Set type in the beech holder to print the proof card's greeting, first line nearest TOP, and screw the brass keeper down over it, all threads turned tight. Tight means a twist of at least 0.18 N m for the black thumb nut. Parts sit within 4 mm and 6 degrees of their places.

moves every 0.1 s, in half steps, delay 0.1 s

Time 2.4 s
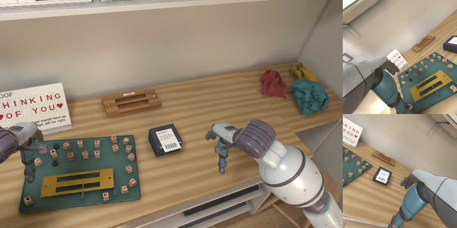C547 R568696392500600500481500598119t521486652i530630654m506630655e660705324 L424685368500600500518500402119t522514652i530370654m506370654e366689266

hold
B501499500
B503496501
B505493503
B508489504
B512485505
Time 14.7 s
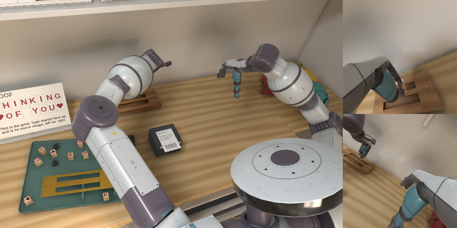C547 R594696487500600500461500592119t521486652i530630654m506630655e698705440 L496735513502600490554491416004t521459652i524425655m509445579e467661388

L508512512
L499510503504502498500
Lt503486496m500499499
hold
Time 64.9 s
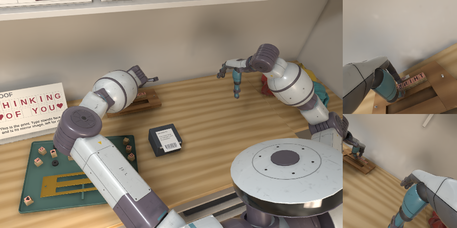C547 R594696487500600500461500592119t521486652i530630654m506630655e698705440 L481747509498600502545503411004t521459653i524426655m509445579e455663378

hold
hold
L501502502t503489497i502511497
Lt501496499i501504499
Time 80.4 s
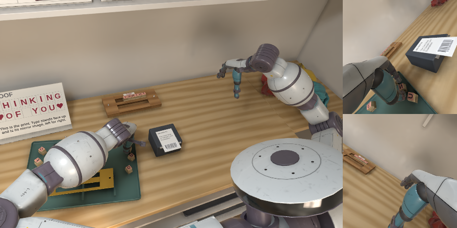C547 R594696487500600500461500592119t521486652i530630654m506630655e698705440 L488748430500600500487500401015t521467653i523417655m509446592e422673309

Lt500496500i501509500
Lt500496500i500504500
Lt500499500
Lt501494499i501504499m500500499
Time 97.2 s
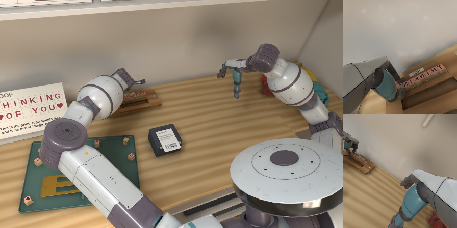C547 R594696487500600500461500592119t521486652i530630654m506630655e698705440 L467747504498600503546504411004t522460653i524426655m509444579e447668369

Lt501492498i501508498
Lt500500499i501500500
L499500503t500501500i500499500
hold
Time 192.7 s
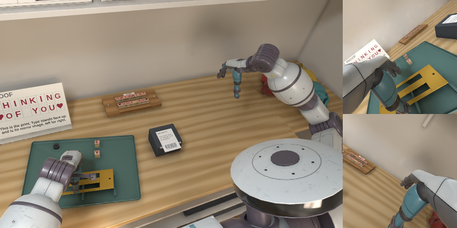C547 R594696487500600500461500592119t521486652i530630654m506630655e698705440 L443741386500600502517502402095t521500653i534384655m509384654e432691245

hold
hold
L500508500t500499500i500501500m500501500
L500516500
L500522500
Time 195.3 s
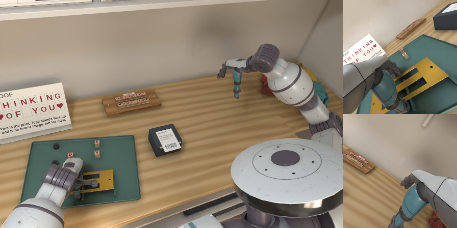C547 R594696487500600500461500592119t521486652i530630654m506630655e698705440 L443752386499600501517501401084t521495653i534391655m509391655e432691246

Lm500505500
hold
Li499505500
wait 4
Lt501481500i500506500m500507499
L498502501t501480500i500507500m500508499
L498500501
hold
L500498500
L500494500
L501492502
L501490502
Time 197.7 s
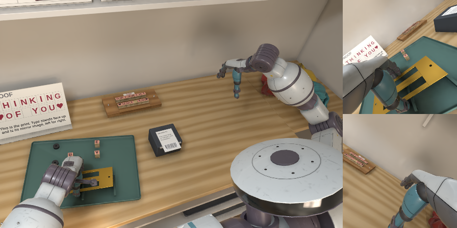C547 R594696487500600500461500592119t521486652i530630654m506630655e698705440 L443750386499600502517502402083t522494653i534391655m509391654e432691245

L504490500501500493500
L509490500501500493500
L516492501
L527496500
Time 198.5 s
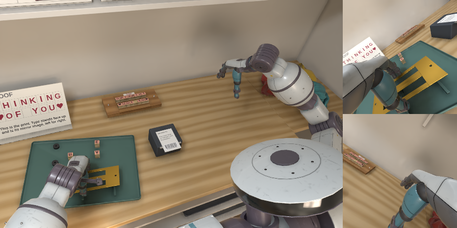C547 R594696487500600500461500592119t521486652i530630654m506630655e698705440 L451748386504600503517503402083t522494653i534391655m509391654e432692245

L529504499498500505500
L521506501499500507500
L512506501
L504508500499500503500
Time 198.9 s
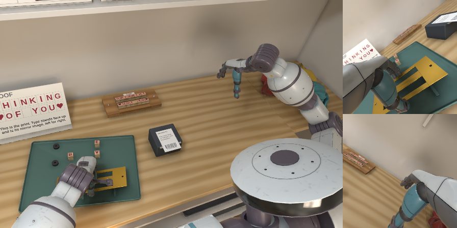C547 R594696487500600500461500592119t521486652i530630654m506630655e698705440 L457749387501600502517502402083t522494653i534391655m509391654e431691248

L500506500
L500506500
hold
hold
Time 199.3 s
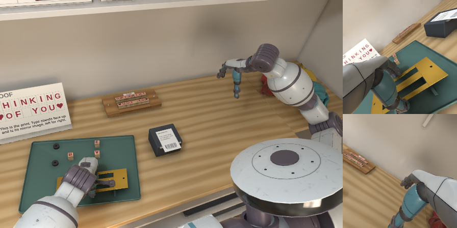C547 R594696487500600500461500592119t521486652i530630654m506630655e698705440 L457751387499600502517502402083t522494653i534391655m509391654e431691248

hold
Lt500486499i500505500m500508499
L498506501t500491499i500502500m500506499
L498508501t500497500i500501500m500502500
Lt500500501i500499500m500499500
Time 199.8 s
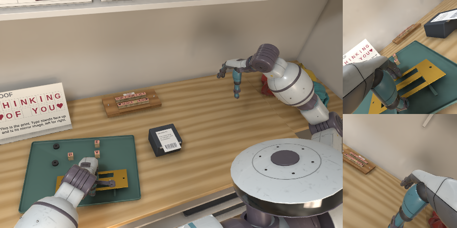C547 R594696487500600500461500592119t521486652i530630654m506630655e698705440 L457751387499600503517503402075t522489653i533396655m509392654e431691248

Lt500500501
Lt500501500i500498500m500498500
Li500498500m500498500
Lt500503500i500495500m500496500
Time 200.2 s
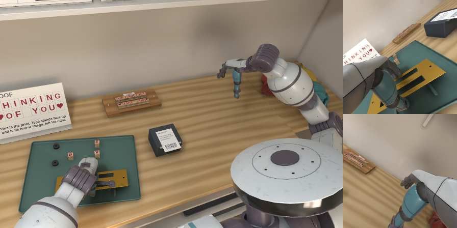C547 R594696487500600500461500592119t521486652i530630654m506630655e698705440 L457751387499600502517503402077t522490654i533395654m509391654e431691248

Lt500507500i500489500m500493500
Lt500507500i500488500m500495500
Li500491499m500498500
Li500497500
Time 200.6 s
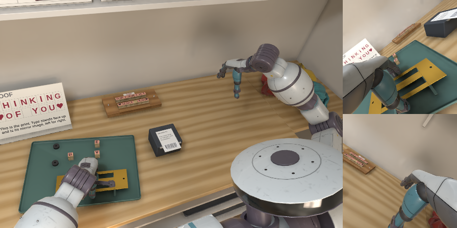C547 R594696487500600500461500592119t521486652i530630654m506630655e698705440 L457751387499600502517502402092t522497654i534383655m509385654e431691248

Lt500502499i500501500
L500498500i500503500
L500494500i500503500
L501490502
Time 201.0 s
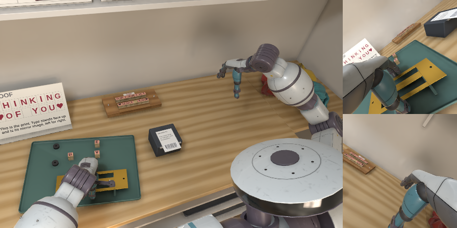C547 R594696487500600500461500592119t521486652i530630654m506630655e698705440 L457751387499600502517502402094t522499653i533384654m509385654e431691248

L499490503
L500490504
L500492504
L499494503
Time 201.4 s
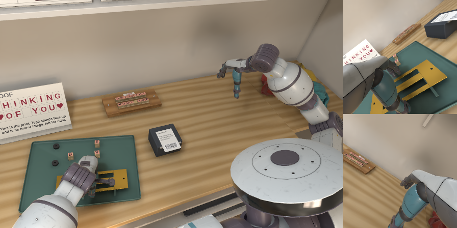C547 R594696487500600500461500592119t521486652i530630654m506630655e698705440 L457749387499600502517502402094t522499653i533385654m509385654e431690249

hold
hold
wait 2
L503506501
L503514501500498500500
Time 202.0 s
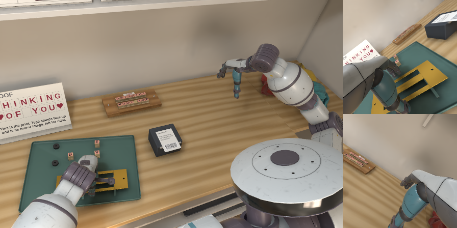C547 R594696487500600500461500592119t521486652i530630654m506630655e698705440 L457749388499600502517502402094t522499653i533385654m509385654e430690249

L503516501
L500514500
L500510500
L500508500
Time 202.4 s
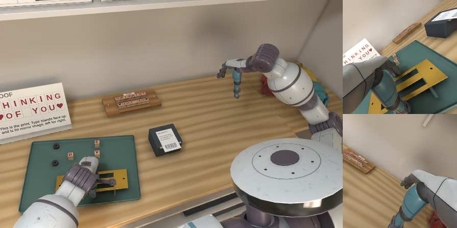C547 R594696487500600500461500592119t521486652i530630654m506630655e698705440 L457752388499600502518502402094t522499653i533385654m509385654e430690250

hold
L500504500
L500504500500500500500
Lt500495500i500505500m500504500
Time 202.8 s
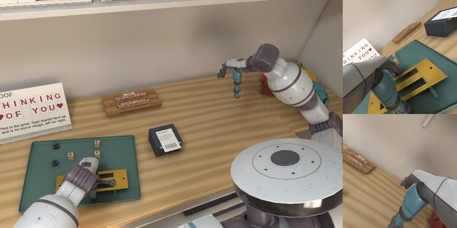C547 R594696487500600500461500592119t521486652i530630654m506630655e698705440 L457752388499600502518502402094t521499653i533385654m509385654e430690250

Lt500493500i500506500m500505500
Li500506500
Lt500493500i500502500m500505500
Lt500494501i500502501m500501500
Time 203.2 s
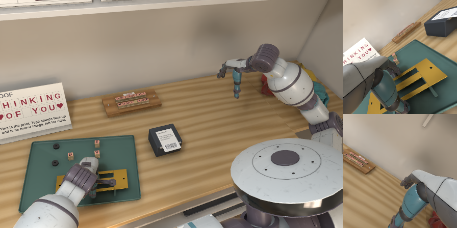C547 R594696487500600500461500592119t521486652i530630654m506630655e698705440 L457752388499600501518501402088t521497653i533389654m509388654e430690250

Lt500489501i500505501m500503500
Lt501484501i500507501m500506500
Lt501483501i500507500
Lt501483500i499507499m500506499
Li499507500
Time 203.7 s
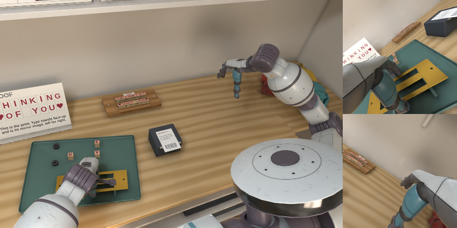C547 R594696487500600500461500592119t521486652i530630654m506630655e698705440 L458752388500600501518501402083t521495653i533391654m509391654e430690250

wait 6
L498502501
hold
L498500501
L498496501
L499494503
L501490502
L502488499
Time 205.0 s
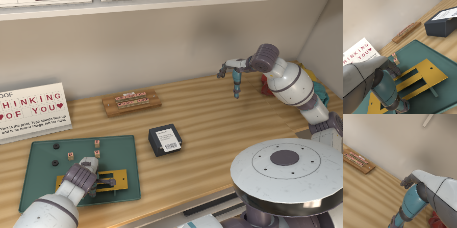C547 R594696487500600500461500592119t521486652i530630654m506630655e698705440 L457752388500600501518501402083t521494653i533391655m509390654e430690250

L502486499
L500486500
L498484501
hold
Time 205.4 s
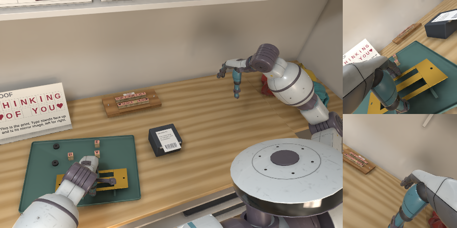C547 R594696487500600500461500592119t521486652i530630654m506630655e698705440 L457750388499600502518502402083t521494653i533391655m509390654e430690250

hold
hold
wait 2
L502490499
L503478501
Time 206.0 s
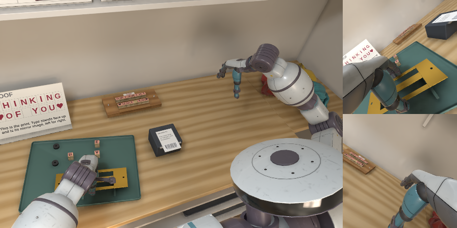C547 R594696487500600500461500592119t521486652i530630654m506630655e698705440 L457749388499600502518502402083t521494653i533391655m509390654e430690250

L504452507
L506428517
L511414541500498500500
L519416569499496498500
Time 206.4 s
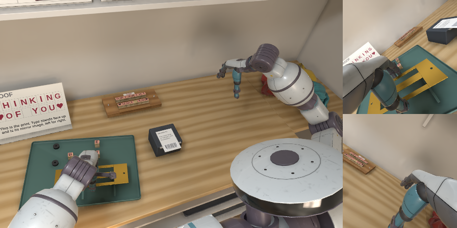C547 R594696487500600500461500592119t521486652i530630654m506630655e698705440 L458740389499600502518502402083t521494653i533391655m509390654e429689252

Re502500499 L525438599497494499500e466452624
L528466620498494501500
L531484630499494503500
L533496631500494500500
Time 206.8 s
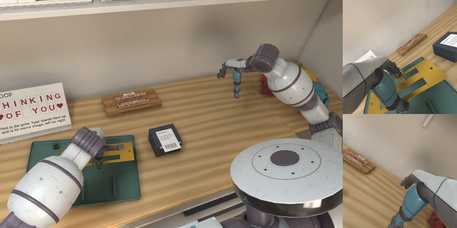C547 R594696487500600500461500592119t521486652i530630654m506630655e698705440 L462728408500600501522501402083t521494653i533391655m509390654e423680275

L533498631502492499500e498462644
L533498631502492499500e509462645
L533496631503494501500e517466639
L533498631501494502500e524474635
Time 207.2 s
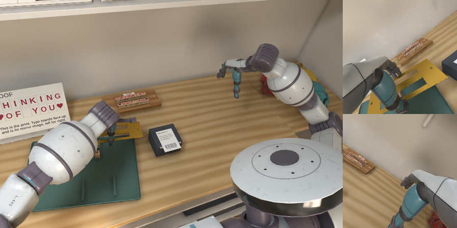C547 R594696487500600500461500592119t521486652i530630654m506630655e698705440 L469727435501600500527500404083t521494653i533391655m509390654e422672306

L532500632501492502500e531482634
Re503496496 L532498632503492501500e540486630
L532496632504494500500e546488625
L533504629503494501500e551498622
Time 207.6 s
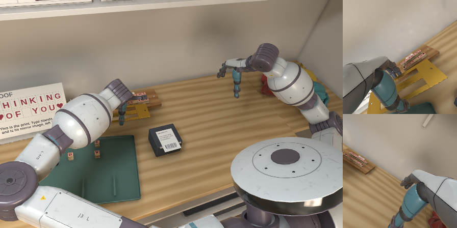C547 R594695488500600500461499592119t521486652i530630654m506630655e698704440 L475727462501600499532499405083t521494653i533391655m509390654e428667334

L530502632503494501500e559498618
L530512628503492501500e563500614
L527532614e560518600
L524550598503494501500e556528586
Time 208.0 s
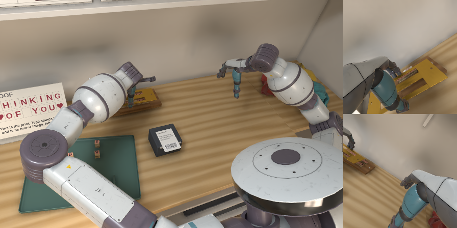C547 R594696487500600500461500592119t521486652i530630654m506630655e698705440 L482729489501600499536499407083t521494653i533391655m509390654e440666360

L514562569e541532560
L507562541e525530537
L501548515
L499528503
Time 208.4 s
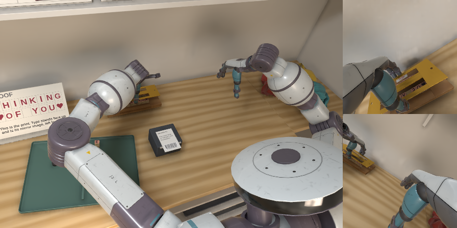C547 R594696488500600500461500592119t521486652i530630654m506630655e698704440 L486740505501600499538499408083t521494653i533391655m509390654e450672374

L497508499
hold
hold
hold
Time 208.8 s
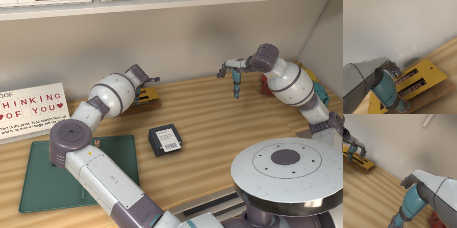C547 R594696487500600500461500592119t521486652i530630654m506630655e698705440 L486744505501600500538500408083t521494653i533391655m509390654e450674374

hold
L500502500499498503500
L502506499
L502508499
L500506500
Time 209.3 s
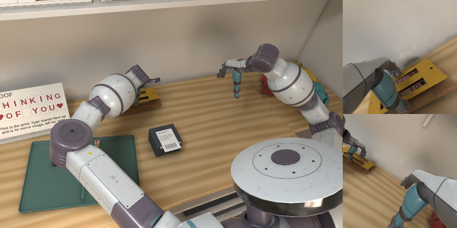C547 R594696487500600500461500592119t521486652i530630654m506630655e698705440 L486745505500600500539500408083t521494653i533391655m509390654e450674375

L500502500
L502500499
L500500500
hold
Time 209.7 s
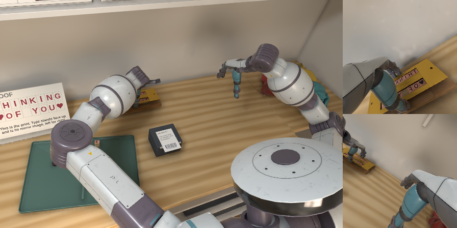C547 R594696487500600500461500592119t521486652i530630654m506630655e698705440 L486746505500600500539500408083t521494653i533391655m509390654e450675375

hold
L500498500
hold
Lt500485500i500508500m499506501
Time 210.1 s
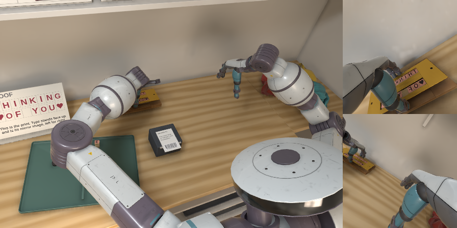C547 R594696487500600500461500592119t521486652i530630654m506630655e698705440 L486747505500600500539500408083t521494653i533391655m509390654e450675375

L502498499
hold
hold
L499498498
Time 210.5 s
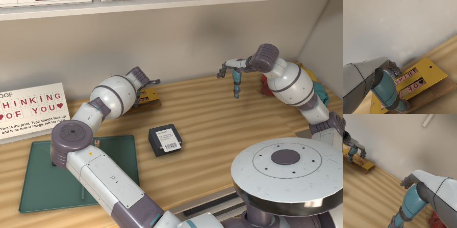C547 R594696487500600500461500592119t521486652i530630654m506630655e698705440 L486747505500600500539500408083t521494653i534391655m509390655e450676375

hold
L500500500
hold
hold
hold
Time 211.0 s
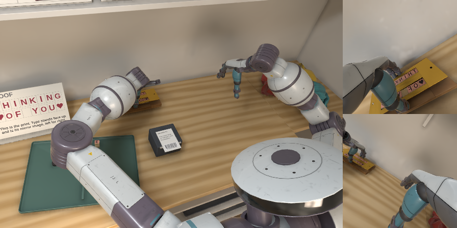C547 R594696487500600500461500592119t521486652i530630654m506630655e698705440 L486747505500600500539500408083t521494653i534391655m508390655e450676375

hold
hold
L500502500t500493500i500504500m500503500
L500500500t500501500i500501500m500501500
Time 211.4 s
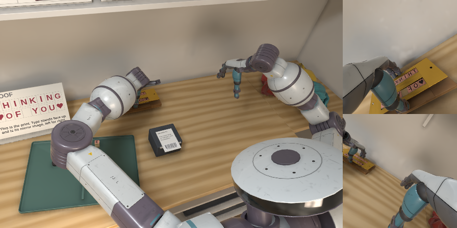C547 R594696487500600500461500592119t521486652i530630654m506630655e698705440 L486747505500600500539500408083t521494653i534391655m508390655e450676375

Li500499500m500499500
hold
Lt500501500i500498500m500498500
Li500498500m500498500
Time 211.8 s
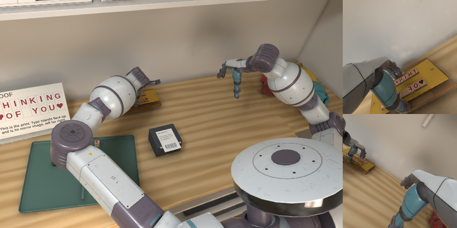C547 R594696487500600500461500592119t521486652i530630654m506630655e698705440 L486747505500600500539500408085t521496653i534390655m509390655e450676375

Lt500505500i500495500m500495500
hold
Lt501503500m500496499
Lm501497499
Li500499500m500499499
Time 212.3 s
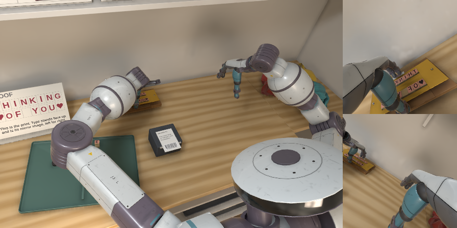C547 R594696487500600500461500592119t521486652i530630654m506630655e698705440 L486747505500600500539500408095t521500653i534385655m509385655e450676375

hold
Lm500501500
L500498500
L500494500
L500488500
L500480500
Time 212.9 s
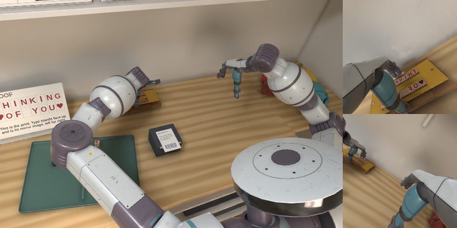C547 R594696487500600500461500592119t521486652i530630654m506630655e698705440 L486747505500600500539500408096t521500653i534384655m509384654e450676375

L500470500
L499468498
L499474498e502480499
L500484500e503482501
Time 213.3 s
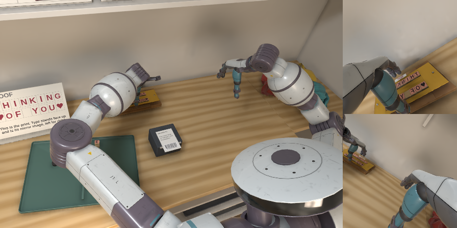C547 R594696487500600500461500592119t521486652i530630654m506630655e698705440 L486741505500600500539500408095t521500653i534384655m509384654e450674374

Le501494502
Re501504502
hold
hold
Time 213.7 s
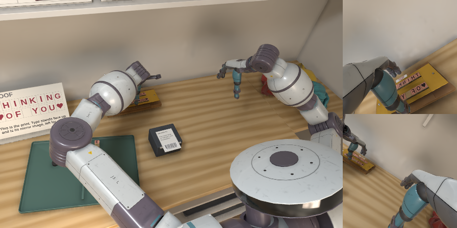C547 R594696487500600500461500592119t521486652i530630654m506630655e698706440 L486740505500600499539500408095t522500653i534384655m509384654e450672374

hold
hold
hold
hold
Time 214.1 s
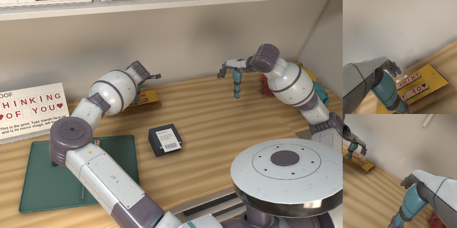C547 R594696487500600500461500592119t521486652i530630654m506630655e698705440 L486739505500600500539500408095t521500653i534384655m509384654e450671374

L500514500500502500500
L500528500
L497536499
L498530501
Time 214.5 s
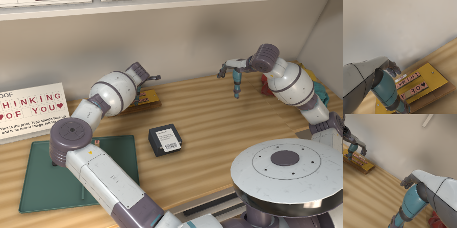C547 R594696487500600500461500592119t521486652i530630654m506630655e698705440 L486742505500600500538500408095t522500653i534384655m509384654e450673374

L497520504
L499512507
L499506507
L498502505
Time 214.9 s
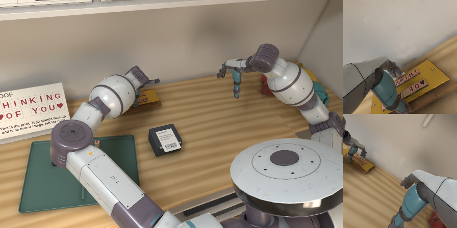C547 R594696487500600500461500592119t521486652i530630654m506630655e698705440 L485747506500600500538500408095t522500653i534384655m509384654e450676375

hold
L498500501t500499500
hold
L499502503
hold
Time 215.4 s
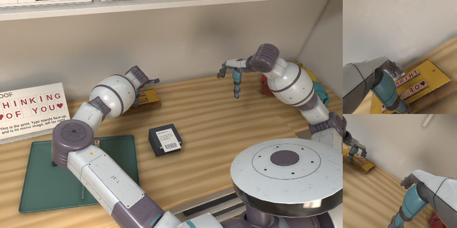C547 R594696487500600500461500592119t521486652i530630654m506630655e698705440 L485747506500600500538500408096t522501653i534384655m509384654e451676376

L499500503
Lt500498501
L499500503t500497501
hold
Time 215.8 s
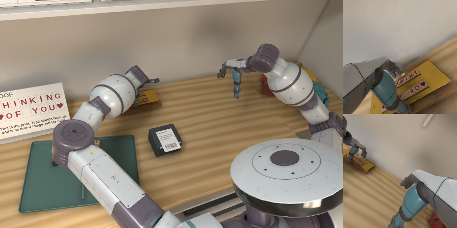C547 R594696487500600500461500592119t521486652i530630654m506630655e698705440 L485747507500600500538500408097t521501653i534384655m509384654e451676376

hold
L500496496
L503490492t500500499
L504476489
